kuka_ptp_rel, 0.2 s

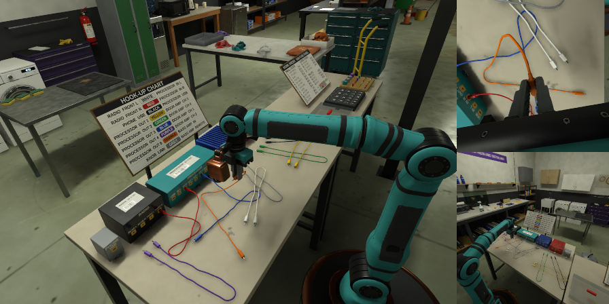R joints 1 -6 97 0 90 -68, 589 -4 173, 0 1 -100, -93 38 0, 12. Base. Camera 362 738 815, 27 -78 -57, -96 -29 -5

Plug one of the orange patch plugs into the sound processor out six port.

PTP_REL {A1 4.14, A2 2.43, A3 -1.96, A4 0.06, A5 -0.47, A6 14.12}
GRIP(0.0)
